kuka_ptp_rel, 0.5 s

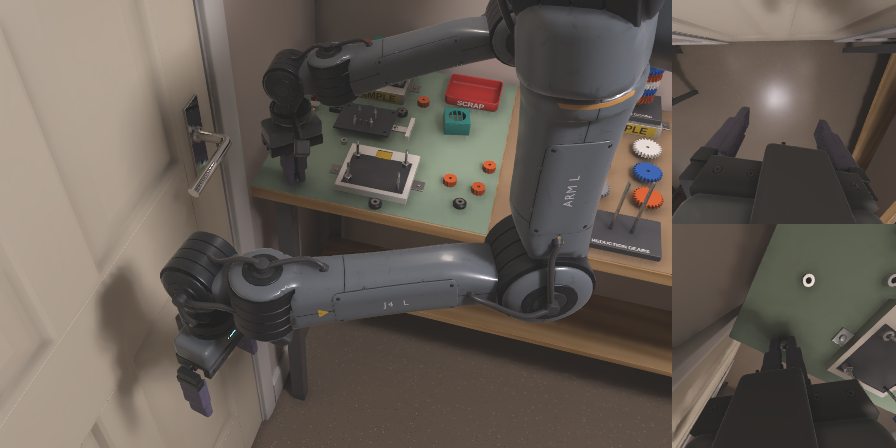R joints 16 -10 -23 58 11 -77 50, 479 -45 18, 0 0 -100, -60 -80 0, 11. L joints -10 -6 31 101 -27 -90 -4, 330 380 71, 0 0 -100, 0 -100 0, 94. Torso joints 786. Base. Camera -23 729 852, 33 -61 -72, -88 -47 0

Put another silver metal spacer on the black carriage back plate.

R: PTP_REL {A1 -8.48, A2 5.36, A3 -4.49, A4 21.34, A5 2.44, A6 -11.98, A7 -1.23}
R: GRIP(0.4)
L: PTP_REL {A1 -0.05, A2 -0.03, A3 0.02, A4 0.04, A5 -0.01, A6 0.00, A7 -0.01}
